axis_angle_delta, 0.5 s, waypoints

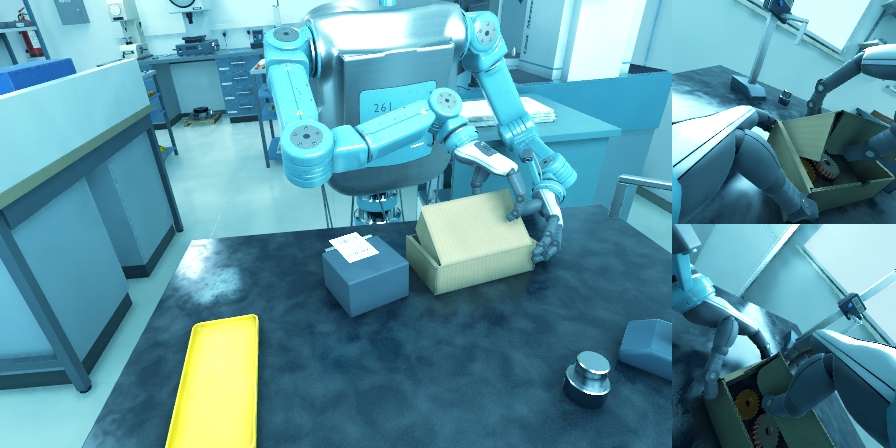R 466 49 105, 23 -1 -97, 90 38 21, 50, tips 16 13 124, 21 80 125, 4 78 125. L 476 84 41, -2 -91 -40, -100 2 0, 96, tips 15 17 119, 21 -115 119, 4 -112 123. Base. Camera 1023 -439 477, -84 25 -48, 32 94 -8

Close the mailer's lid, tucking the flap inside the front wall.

right position: -0.5 -0.1 -1.0; rotation: -0.37 -0.87 -0.34 0.7; gripper: 5.1; thumb: 0.0 -0.1 0.0; index: 0.0 0.2 0.0; middle: 0.0 0.0 -0.1
left position: 0.0 0.0 0.0; rotation: 0.29 0.53 -0.80 0.2; thumb: 0.0 0.1 0.0; index: 0.0 -0.1 0.0; middle: 0.0 -0.1 0.0
base: 0.0 0.0 0.0
